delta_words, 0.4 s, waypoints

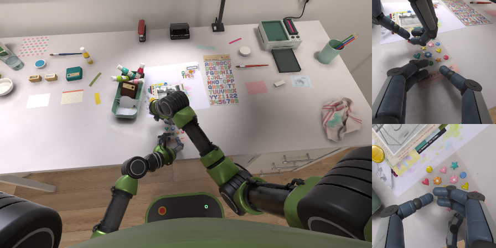R -94 765 401, 4 99 14, 93 2 -36, 2, tips 0 -10 129, 12 7 130, -12 12 131. L -57 770 313, 21 57 80, 97 1 -26, 20, tips 0 19 145, 12 -18 146, -12 -18 146. Camera 1533, 0 90 44, 100 0 0

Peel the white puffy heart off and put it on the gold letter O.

R right 10 up 10 away 30 close 2t500501499i500500500m500497499 L left 1 down 5 near 1 tipnear 1 open 2t500500500i500500500m500495503
